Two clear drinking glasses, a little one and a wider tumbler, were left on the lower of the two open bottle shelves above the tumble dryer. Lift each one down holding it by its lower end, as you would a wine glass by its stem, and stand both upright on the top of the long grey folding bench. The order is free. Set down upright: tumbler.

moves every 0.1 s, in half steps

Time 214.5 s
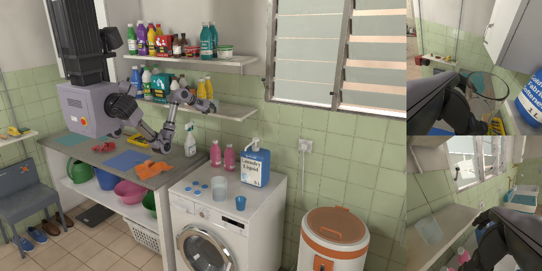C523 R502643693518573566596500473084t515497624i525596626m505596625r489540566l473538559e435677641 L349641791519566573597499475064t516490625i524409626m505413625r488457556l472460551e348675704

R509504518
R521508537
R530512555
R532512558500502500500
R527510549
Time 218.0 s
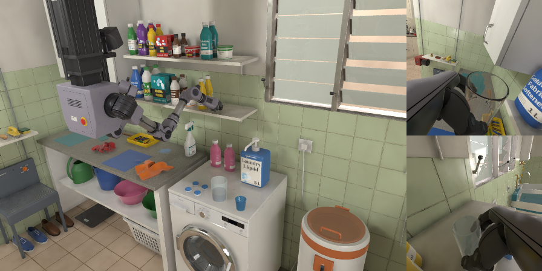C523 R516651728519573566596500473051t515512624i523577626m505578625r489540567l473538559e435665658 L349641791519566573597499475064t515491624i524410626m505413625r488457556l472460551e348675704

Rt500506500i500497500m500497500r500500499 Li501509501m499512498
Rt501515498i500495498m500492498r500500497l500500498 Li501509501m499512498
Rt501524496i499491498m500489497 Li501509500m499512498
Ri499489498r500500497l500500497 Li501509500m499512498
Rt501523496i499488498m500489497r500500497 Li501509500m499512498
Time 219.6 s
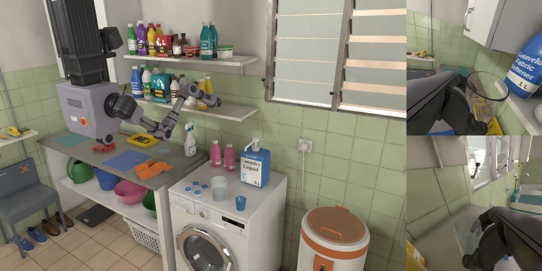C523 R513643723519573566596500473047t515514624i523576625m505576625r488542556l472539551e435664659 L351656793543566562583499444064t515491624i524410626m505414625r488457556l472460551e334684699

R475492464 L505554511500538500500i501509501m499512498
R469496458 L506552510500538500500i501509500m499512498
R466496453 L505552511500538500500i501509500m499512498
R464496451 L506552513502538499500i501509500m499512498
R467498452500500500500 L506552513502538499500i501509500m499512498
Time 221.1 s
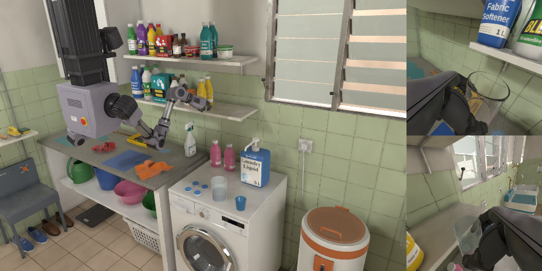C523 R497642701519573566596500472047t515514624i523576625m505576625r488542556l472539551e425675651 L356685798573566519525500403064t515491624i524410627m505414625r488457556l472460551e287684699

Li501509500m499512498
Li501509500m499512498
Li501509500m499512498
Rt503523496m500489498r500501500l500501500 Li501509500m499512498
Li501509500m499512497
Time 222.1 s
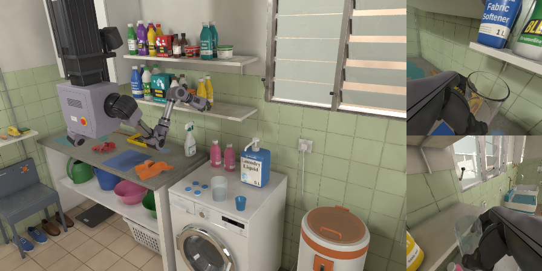C523 R497642701519573566596500472047t515514624i523576625m505576625r488543556l472540551e425675651 L356685799573566519526500403064t515491624i524410626m505414624r488457556l472460551e287684699

L500498500i501508500m499512498 B500517500
Li501508500m499512498 B500528499
Li501508501m499512498 B501538499
Li501508501m499512498 B501546499
Li501509501m499512498 B501552499
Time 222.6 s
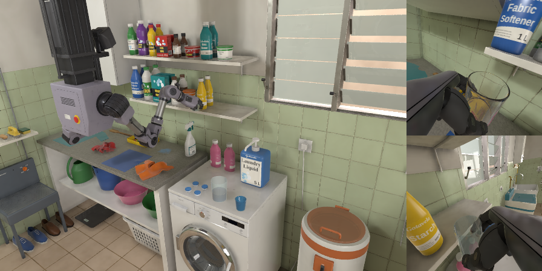C523 R483642711519573566596500472047t515514624i523576625m505576625r488543556l472540551e413675660 L343685809573566519525500403064t515491624i524410626m505414624r488457556l472460551e275684708

Li501509500m499512498 B501559499
Li501509500m499512498 B501563499
Li501508500m499512498 B501567499
Li501508500m498512498 B501571499
Li501508500m498512498 B500570499
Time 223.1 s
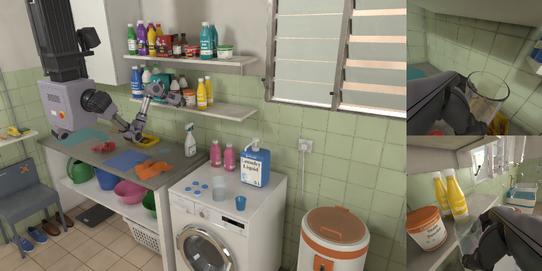C523 R454642732519573566596500472047t515514624i523576625m505576625r488543556l472540551e385675680 L314685830573566519525500403064t515491624i524410626m505414624r488457556l472460551e248684729

Li501508500m498512498 B501569498
Li501508501m498512498 B501568498
Li501508501m498512498 B501567499
Li501509501m498512498 B501561499
Li501509500m498512498 B501555499
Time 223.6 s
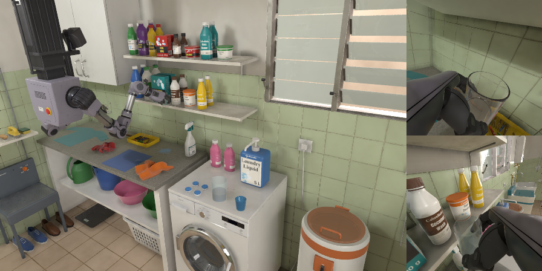C523 R427642752520573565596500471047t515514624i523576625m505576625r488543556l472540551e357675701 L287685851573566518524500403064t515491624i524410626m505414624r488457556l472460551e219684750

Li501509500m498512498 B500547499
Li501508500m498512498 B500540499
Li501508500m498512498 B500531500
Li501508500m498512498 B501522500
Li501508500m498512498 B500513500
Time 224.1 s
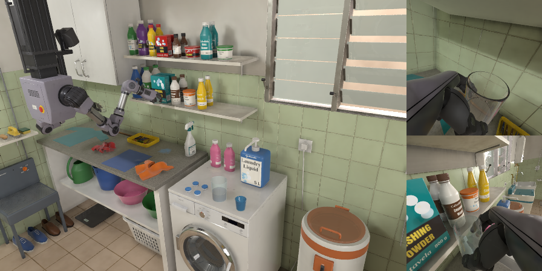C523 R413642762520573565596500471047t515514624i523576625m505576625r488543556l472540551e341675713 L274685861573566518524500403064t515491624i524410626m505414624r488457556l472460551e204684762

Li501508501m498512498
Li501508501m498512498
Li501509501m498512498
Li501509500m498512498
Li501509500m498512498
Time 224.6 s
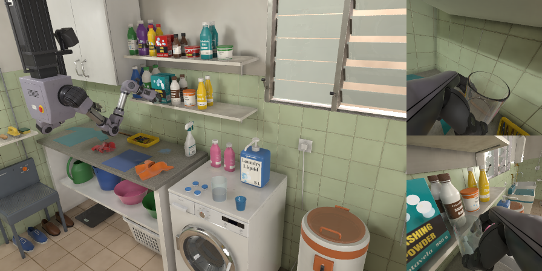C523 R413642762520573565596500471047t515514624i523576625m505576625r488543556l472540551e340675713 L274685861573566518524500403064t515491624i524410626m505414624r488457556l472460551e203684763

Li501508500m498512498
Lt503478497i501508500m498512498
Li501508500m498512498
Li501508500m498512498
Li501509501m498512498
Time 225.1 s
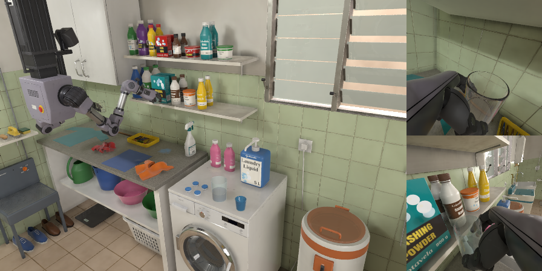C523 R413642762520573565596500471047t515514624i523576625m505576625r488543556l472540551e340675713 L274685861573566518524500403064t516491624i524409626m505414624r488457556l472460551e203684763

Li501509501m498512498
R500506500e500508500 L500506500t501479498i501509501m498512498e500506500
R500520500e500520500 L500520500i501509500m498512498e500520500
R500536500e500536500 L500536500i501509500m498512498e500534500
R500548500e498546497 L500546500i501509500m498512498e499542498
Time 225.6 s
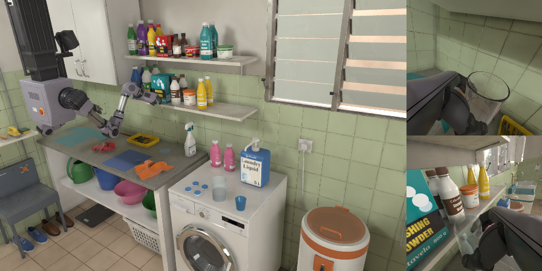C523 R413648762520573565596500471047t515514624i523576625m505576625r488543556l472540551e340679713 L274691861573566518524500403064t515491624i524410626m505414624r488457556l472460551e203688763

R500552500e497548495 L500550500t503478497i501508500m498512498e501544497
R500548500e498544497 L500546500i501508500m498512498e501542497
R500542500e500542500 L500542500i501508501m498512498e500542500
R500540500e501542502 L498540501i501509501m498512498e498542501
R500538500e502540503 L498538501i501509501m498512498e498542501
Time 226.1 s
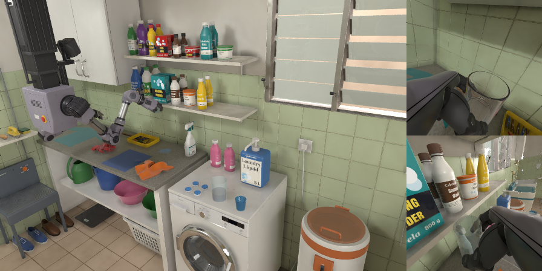C523 R413660762520573565596500471047t515514624i523576625m505576625r488543556l472540551e339691712 L273703861573566518524500403064t516490624i524409626m505414624r488457556l472460551e203699762

R501540502e501540502 L500540500i501509500m498512498e498542501
R501540502e501540502 L501538502i501509500m498512498e499542503
R500530500e504536507 L500530500i501509500m498512498e499540506
R500514500e504520507 Lt502479498i501509501m498512498e499526506
Li501509501m498512498
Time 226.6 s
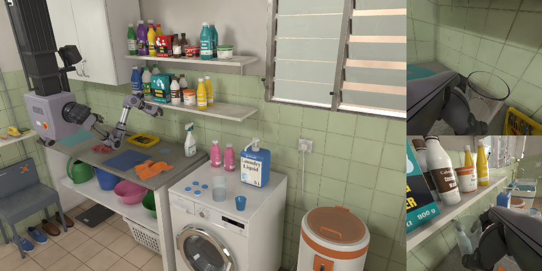C523 R413667762520573566596500471047t515514624i523576625m505576625r488543556l472540551e340700713 L274711861573566518524500403064t515491624i524409626m505414624r488457556l472460551e203710763

L501496502i501509501m498512498
Li501509500m498512498
Li501509500m498512498
R500502500 Li501509500m498512498
R502518503500494500500 L503508505t501478497i501508500m498512498
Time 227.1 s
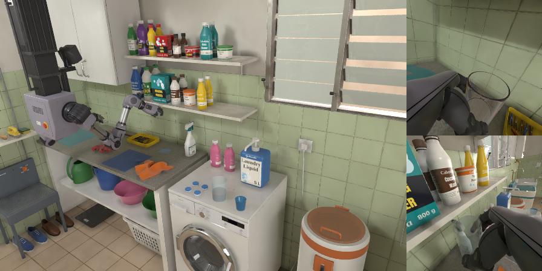C523 R413668762520573566596500472047t515514624i523576625m505576625r488543556l472540551e340700713 L274711861573566518524500403064t515491624i524410626m505414624r488457556l472460551e203709763

R505542511500488500500 L507518512i501508500m498512498
R510572515500482500500 L513532520i501508500m498512498
R514594522500476500500 L515542528i501508501m498512498
R513608525500470500500 L520552532t503478498i501508501m498512498
R513606525500470500500 L522554535i501509501m498512498
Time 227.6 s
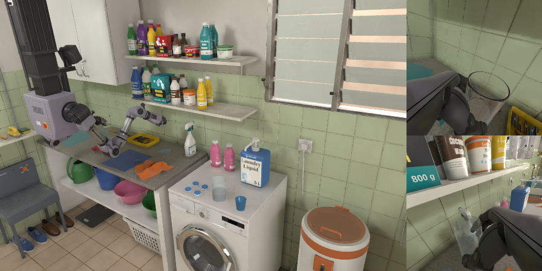C523 R415690767506573568600500492047t515514624i523576625m505576625r488543556l472540551e341708699 L278722868573566518524500403064t515490624i524409626m505413624r488457556l472460551e211711763

R514610526500470500500 L524558537i501509500m498512498
R516608525503470501500 L524556537i501509500m498512498
R516610525503470501500 L522558535i501509500m498512498
R516608525502470499500 L521558534i501509500m498512498
R514610526500470500500 L519560533i501509500m498512498
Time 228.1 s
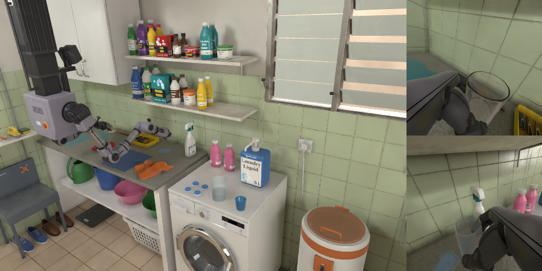C523 R418719774487573567598500519047t515514624i523576625m505576625r488543556l472540551e344712684 L284737877573566518524500403064t515491625i524410626m505414624r488457556l472460551e223711767

R514610526500470500500 L515556528i501509500m498512498
R515602524500470500500 L510556520i501509501m498512498
R511592521502472499500 L507556512i501509501m498512498
R510586515502482499500 L503552505i501509501m498512498
R507590512500492500500 L501548502i501509500m498512498
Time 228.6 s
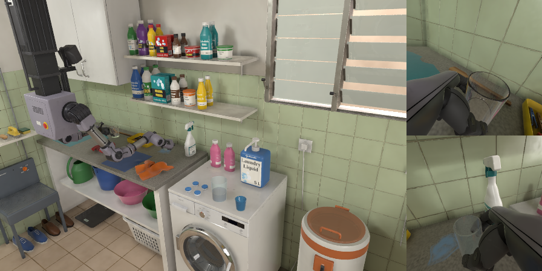C523 R421744779472573562591500541047t515514624i523576625m505576625r488543556l472540551e350709684 L286752880573566518524500403064t515490625i524409626m505413624r488457556l472460551e230709771

R503582508 L498538501i501509500m498512498
R500572504t501523496m500489496 L498532501i501509500m498512498
R501554502 L500524500i501509500m498512498
R501540502 L500520500i501509500m498512498
R500522500 L501510502i501509501m498512498
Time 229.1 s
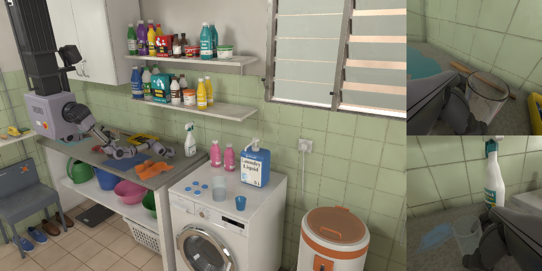C523 R421760780472573562591500541046t514514624i523576625m505576625r488543556l472540551e351708689 L286760880573566518524500403064t515491625i524410626m505414624r488457556l472460551e233708772

Li501509501m498512498
Li501509501m498512498
Li501509500m498512498
Li501509500m498512498
R501500502 L498500501i501509500m498512498
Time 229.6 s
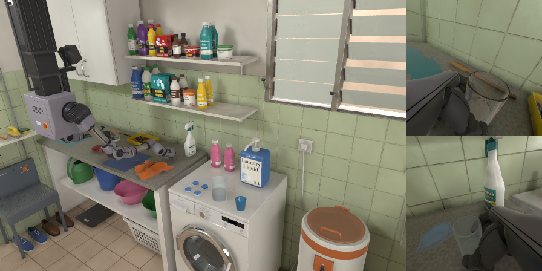C523 R421760780472573562591500541046t514514624i523576625m505576625r488543556l472540551e351708689 L286760881573566518524500403064t515491625i524410626m505414624r488457556l472460551e233708773

R501502502 L500502500i501509500m498512498
R501504502 L500502500i501509500m498512498
L500502500i501509500m498512498
R500504500 Lt503478497i501508501m498512498
Li501508501m498512498
Li501508501m498512498
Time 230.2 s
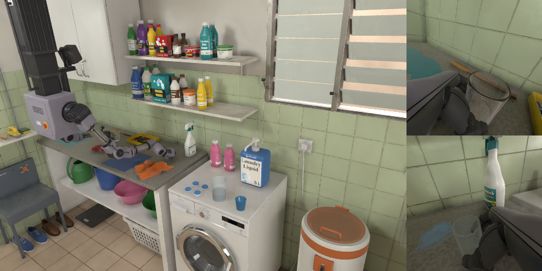C523 R421761780472573562591500541046t515514624i523576625m505575625r488543556l472540551e351708689 L286760881573566519524500403064t516491625i524409626m505414624r488457556l472460551e234708773

Li501509500m498512498
L500502500i501509500m498512498
Lt501479497i501509500m498512498
Li501509500m498512498
L500500500t501478497i501508500m498511498
R499502498 Li501508501m498511499
Li501508501m498511499
Li501508501m498511499
